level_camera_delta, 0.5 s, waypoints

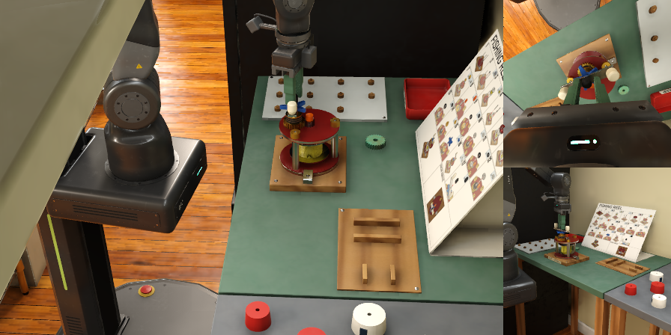R 51 870 1471, 0 100 0, 42 0 91, 25. Base. Camera 1041, -2 58 81, 100 4 0

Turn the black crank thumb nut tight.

R500500500500369501500 B500500500
